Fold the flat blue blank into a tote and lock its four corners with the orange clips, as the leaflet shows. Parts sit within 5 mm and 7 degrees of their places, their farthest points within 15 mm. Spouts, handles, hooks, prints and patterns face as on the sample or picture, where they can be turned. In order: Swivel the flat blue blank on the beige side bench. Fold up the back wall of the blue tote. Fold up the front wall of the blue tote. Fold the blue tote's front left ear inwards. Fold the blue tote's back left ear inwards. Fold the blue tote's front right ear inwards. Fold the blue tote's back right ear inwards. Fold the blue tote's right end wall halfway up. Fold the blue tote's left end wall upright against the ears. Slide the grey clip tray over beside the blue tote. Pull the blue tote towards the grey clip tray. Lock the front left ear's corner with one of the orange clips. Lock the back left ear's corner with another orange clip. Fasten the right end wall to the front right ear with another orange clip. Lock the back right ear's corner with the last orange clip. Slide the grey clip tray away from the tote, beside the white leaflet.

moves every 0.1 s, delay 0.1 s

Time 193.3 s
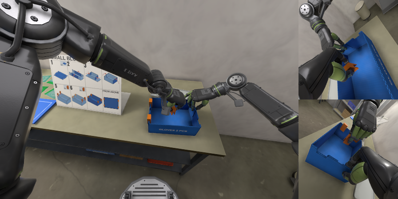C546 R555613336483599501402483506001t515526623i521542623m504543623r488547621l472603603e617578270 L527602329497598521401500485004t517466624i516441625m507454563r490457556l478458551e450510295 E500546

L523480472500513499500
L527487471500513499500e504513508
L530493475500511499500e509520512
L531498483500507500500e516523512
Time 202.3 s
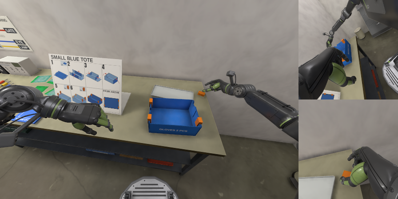C546 R592617385437567539553500585038t515510624i515583626m506544575r490540566l479539560e619576270 L455589292526597502404526491034t515487624i515419625m507456574r490460566l479461560e365552240 E500546

hold
hold
R499499499
hold
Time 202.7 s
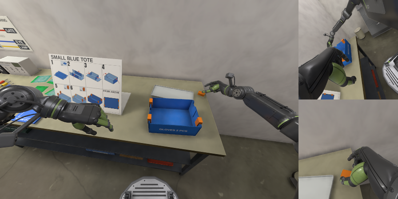C546 R592619385437567539553500585038t515510624i515583626m506544575r490540566l479539560e619576270 L455589292526597503404526491034t515487624i515419625m507456574r490460566l479461560e365552240 E500546

R500503498t500506500i500495500
R502511494
R502515493
R501514495t500504500i500495500 L500499499
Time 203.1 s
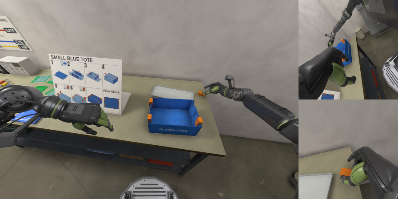C546 R593623384437567539553500585031t515515624i515579626m506544575r490540566l479539560e619577269 L455589292526597502404526491034t515487624i515419625m507456574r490460566l479461560e365552240 E500546

R500512498t500503500i500495500
R500511499t500503500i500495500
R500508499t500503500i500495500
Rt500504500i499495500
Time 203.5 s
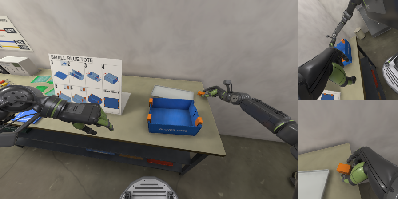C546 R593628383437567539553500585025t515518624i515573626m506544575r490540566l479539560e618580269 L455589292526597502404526491034t515487624i515419625m507456574r490460566l479461560e365552240 E500546

Rt500504500i499494500
Rt500504500i500494500
Rt500504500i500494500
Rt500504500i501494500
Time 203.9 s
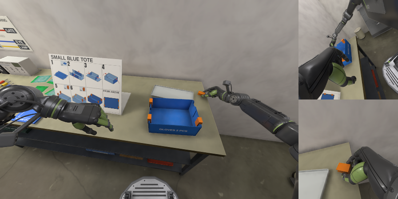C546 R593629383437567539553500585018t515523624i515567626m506544575r490540566l479539560e618580269 L455589292526597502404526491034t515487624i515419625m507456574r490460566l479461560e365552240 E500546

Rt500504500i501494500
Rt500505499i501493498m500500499r500500499
Rt502518495i503481493m500500497r500500497l500500498
Rt503530490i505471487l501500497
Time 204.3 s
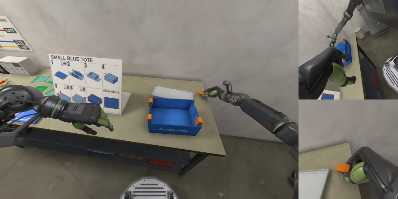C546 R593629383437567539553500585015t515524624i516563626m506544574r490540566l479539560e618580269 L455589292526597502404526491034t515487624i515419625m507456574r490460566l479461560e365552240 E500546

Rt504534487i506469485m500500497r500500497
R501498499t504534487i506468485m500500497r500500497l501501497
Rm500500497r500500497
Rm500500497r500500497l501500498
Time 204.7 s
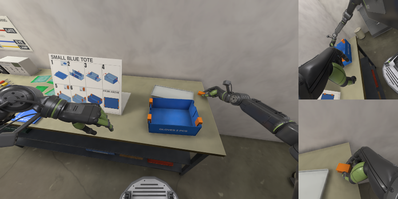C546 R593628383437567539553500585012t515526624i515562625m506544570r490540562l479540556e618580269 L455589292526597502404526491034t515487624i515419625m507456574r490460566l479461560e365552240 E500546

Rt503533487m500500497r500500497l500500498
hold
R499497499500500499500m500500497r500501497l500500498
R496486497499500498500
R493475495498500496500m500500497l500501498
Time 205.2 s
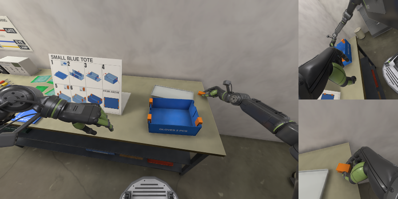C546 R593628383437567539553500585012t515526624i515562626m507544567r490540559l479540553e618580269 L455589292526597502404526491034t515487624i515419625m507456574r490460566l479461560e365552240 E500546

R492475494496499492500
R492482494494499489500m500501498r499501499
R493487496492499487500
R493489497491499485500m500501499r500501499l500501499
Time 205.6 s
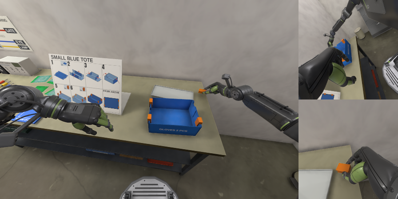C546 R590620381445576535552499585012t515526624i515562626m507544564r490541557l478541552e620575269 L455589292526597503404526491034t515487624i515419625m507456574r490460566l479461560e365552240 E500546

R492490496490499484500
R493491496490499484500
R493492496491499484500t504533487r499501499
R493493496491499484500
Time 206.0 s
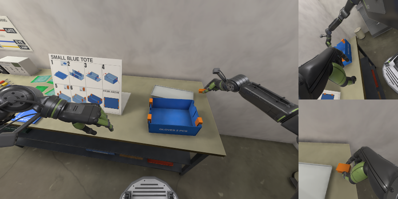C546 R589616379464591523551499586013t515526624i515562626m507545563r490542556l478542551e618571274 L455589292526597502404526491034t515487624i515419625m507456574r490460566l479461560e365552240 E500546

R493494496491499484500e490490517
R493494496490499484500
R493494496490498484500
R494495496491498484500
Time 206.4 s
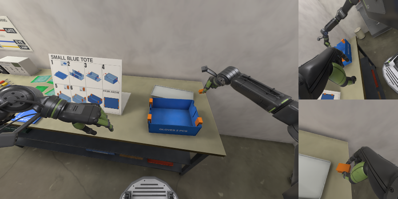C546 R587614377487599509549498587013t515526624i515562626m507545563r489543555l478542551e613567281 L455589292526597502404526491034t515487624i515419625m507456574r490460566l479461560e365552240 E500546

R494496497491499483500
R494497497491499484500
R493497497491499484500
R494498496490499484500
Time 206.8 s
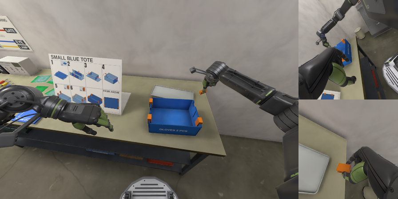C546 R585613376512599496547498588013t515526624i515562626m507545563r489543555l478542551e607565288 L455589292526597502404526491034t515487624i515419625m507456574r490460566l479461560e365552240 E500546

R494499496490499484500
R495501497491499484500
R495505497491499483500
R496509497491499483500e476499516
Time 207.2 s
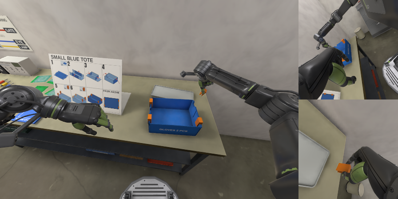C546 R584612374535592483545499589013t515526624i515562626m507545563r489543555l478542551e598564295 L455589292526597502404526491034t515487624i515419625m507456574r490460566l479461560e365552240 E500546

R497516499491499484500
R498520500492499485500
R499515499495500491500
R500504499
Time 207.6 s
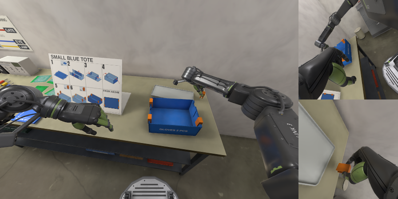C546 R583618373557578472544500590013t515526624i515562626m507545563r489543555l478542551e588565301 L455589292526597503404526491034t515487624i515419625m507456574r490460566l479461560e365552240 E500546

R501499499500500500500
hold
R500500499
R500503499
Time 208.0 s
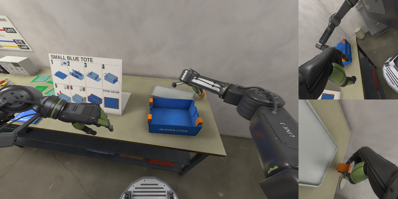C546 R583620373559576471544500590013t515526624i515562626m507545563r489543555l478542551e586566302 L455589291526597503404526491034t515487624i515419625m507456574r490460566l479461560e365552240 E500546

R500507499
R501508499
R501507499
R501504499
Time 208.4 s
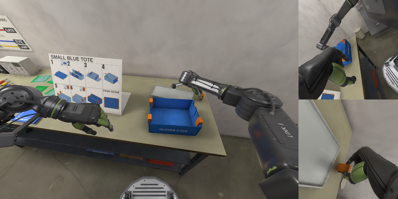C546 R583622373559576471544500590013t515526624i515562626m507545563r489543555l478542551e586567302 L455589291526597502404526491034t515487624i515419625m507456574r490460566l479461560e365552240 E500546

hold
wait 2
R501501499t502517495i503482494
R501500499t501500500i500500501
Rt500498500i500502500
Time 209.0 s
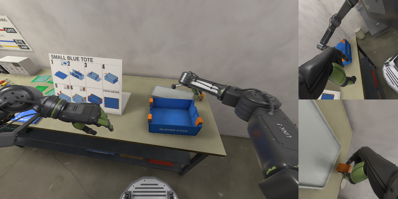C546 R583623373559576471544500590013t515526624i515562626m507545563r489543555l478542551e585568302 L455589292526597503404526491034t515487624i515419625m507456574r490460566l479461560e365552240 E500546

R501500499t500496500i500504500
Rt500491500i500511499m500500502r500499502l500499501
Rt500485500i500518499m500498506r500498506l501497503
Rt500491500i500513499m500499506r500499505l500499504
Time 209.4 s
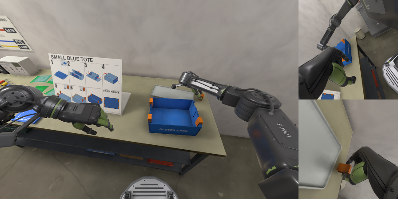C546 R583623373559576471544500590020t515521624i515568626m507545563r489542556l478542551e585568302 L455589292526597502404526491034t515487624i515419625m507456574r490460566l479461560e365552240 E500546

R500496499t500496500m500500506r500499503l501499503
R500486499t500501500m500500506r500499505l501500505
R501477499500499500500
R501478498500496502500r500500504l501500504
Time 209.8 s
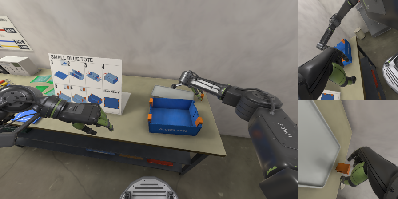C546 R583621373559576471544500590035t515512624i515581625m507544571r490540562l478539555e586567302 L455589291526597502404526491034t515487624i515419625m507456574r490460566l479461560e365552240 E500546

R501486498499491503500l500500502
R502492498498487504500r500500501
R501495497498484506500e523492487
R501496497498483507500
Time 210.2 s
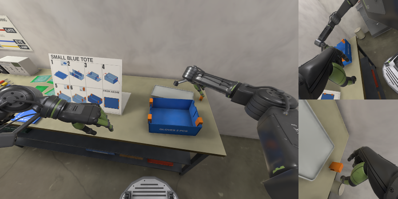C546 R583615373559577477533503594035t515513624i515581625m507544574r490540566l478539559e592563299 L455589291526597503404526491034t515487624i515419625m507456574r490460566l479461560e365552240 E500546

R502497497499483506500
R502497497499482506500
R502497497498482506500
R502497497498483506500
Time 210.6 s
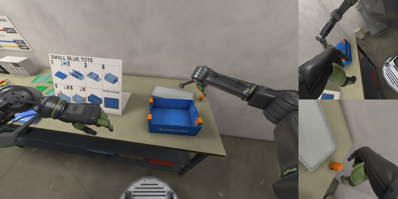C546 R583614373556582490506507600035t515513624i515581625m507544574r490540566l478539559e602562293 L455589292526597502404526491034t515487624i515419625m507456574r490460566l479461560e365552240 E500546

R502497498498483507500
R502497498498483507500
R502498497499483506500
R502498497499482506500
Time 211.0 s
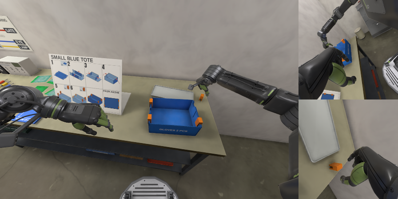C546 R584613372549587501480511597035t515513624i515581625m507544574r490540566l478539559e610561286 L455589292526597502404526491034t515487624i515419625m507456574r490460566l479461560e365552240 E500546

R502497498498482506500
R502497499498483506500
R502497498499483506500
R503497498499483506500e507498491
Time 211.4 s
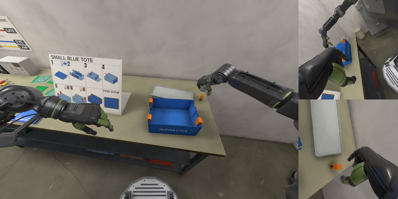C546 R584613372540591510454511588035t515513624i515581625m507544574r490540566l478539559e614561281 L455589292526597503404526491034t515487624i515419625m507456574r490460566l479461560e365552240 E500546

R503497498499483506500
R503497499498483506500
R503498499498482506500
R502498498498482506500
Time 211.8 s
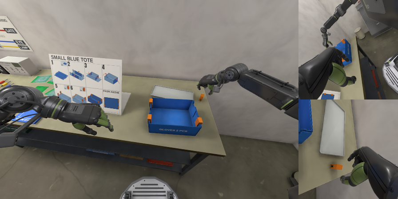C546 R585613372528595516432507573035t515513624i515581625m507544574r490540566l478539559e617561278 L455589292526597503404526491034t515487624i515419625m507456574r490460566l479461560e365552240 E500546

R502498498498482506500
R502497498499482506500
R502498499499484506500
R500498499499490503500
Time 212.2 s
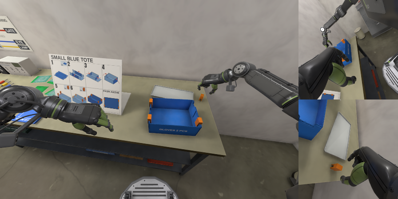C546 R585612372514597519415502552035t515513624i515581625m507544574r490540566l478539559e615563279 L455589292526597502404526491034t515487624i515419625m507456574r490460566l479461560e365552240 E500546

hold
R500499499500499500500
hold
R500499499
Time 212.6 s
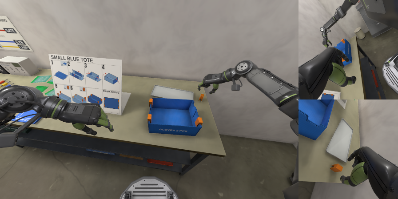C546 R585612371509598519410500544035t515513624i515581625m507544574r490540566l478539559e614564281 L455589292526597502404526491034t515487624i515419625m507456574r490460566l479461560e365552240 E500546

R499501499t500505500i500495500
R498510499
R497519500500501500500t500505500
R497519500t500504500i500496500
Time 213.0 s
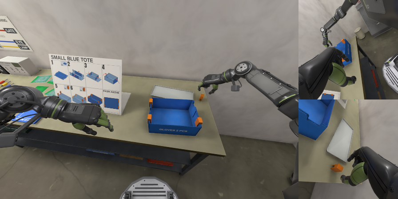C546 R585614372509598519410500544030t515516624i515577625m507544574r490540566l478539559e614565281 L455589292526597503404526491034t515487624i515419625m507456574r490460566l479461560e365552240 E500546

R499516500t500504500i500496500
R500513499i500496500e499502501
R500512499t500504500i500496500
R500506499t500504500
